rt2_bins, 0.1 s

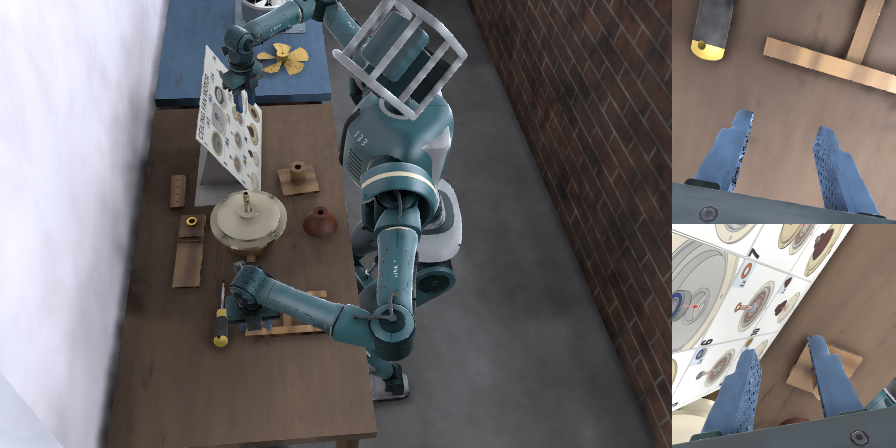R 427 -277 230, 1 1 -100, -66 -75 -1, 36. L 358 388 134, 2 -14 -99, -99 -13 0, 46. Base. Camera 221 1126 1371, -3 -64 -76, -100 1 3

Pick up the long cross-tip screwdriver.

0 128 128 128 128 128 128 171 140 117 123 132 128 126 149 128 128 128
